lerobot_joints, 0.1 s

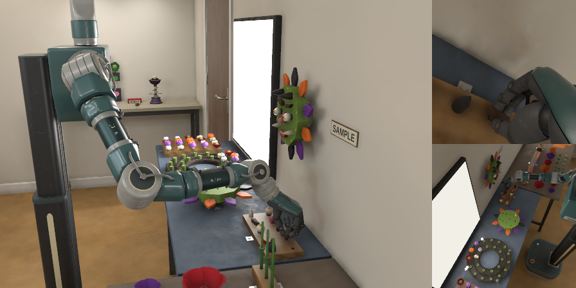R joints 23 38 -27 83 25 -57 31, 601 -295 45, 0 0 -100, 99 -17 0, 7, tips 15 37 124, 23 59 125, 6 59 125, -10 40 63, -21 40 57. Torso joints 803. Base. Camera 198 -1295 626, 18 94 -28, 98 -19 -1
{"j1.pos": 23.1, "j2.pos": 38.0, "j3.pos": -27.4, "j4.pos": 82.7, "j5.pos": 24.8, "j6.pos": -57.0, "j7.pos": 31.4, "grip.pos": 7, "thumb_x.pos": 15.0, "thumb_y.pos": 36.8, "thumb_z.pos": 124.4, "index_x.pos": 23.3, "index_y.pos": 58.8, "index_z.pos": 125.4, "middle_x.pos": 5.9, "middle_y.pos": 59.0, "middle_z.pos": 125.4, "ring_x.pos": -10.0, "ring_y.pos": 40.0, "ring_z.pos": 63.1, "little_x.pos": -21.1, "little_y.pos": 39.5, "little_z.pos": 57.1, "t1.pos": 803.4, "forward.pos": 0.0, "left.pos": 0.0, "turn_left.pos": 0.0}

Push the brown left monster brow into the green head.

{"j1.pos": 23.2, "j2.pos": 38.6, "j3.pos": -27.0, "j4.pos": 87.3, "j5.pos": 24.6, "j6.pos": -61.3, "j7.pos": 33.0, "grip.pos": 0, "thumb_x.pos": 17.0, "thumb_y.pos": 51.6, "thumb_z.pos": 119.4, "index_x.pos": 22.4, "index_y.pos": 50.3, "index_z.pos": 122.5, "middle_x.pos": 5.6, "middle_y.pos": 52.9, "middle_z.pos": 122.7, "ring_x.pos": -10.0, "ring_y.pos": 40.0, "ring_z.pos": 60.8, "little_x.pos": -20.1, "little_y.pos": 39.5, "little_z.pos": 55.2, "t1.pos": 803.5, "forward.pos": 0.0, "left.pos": 0.1, "turn_left.pos": 0.0}
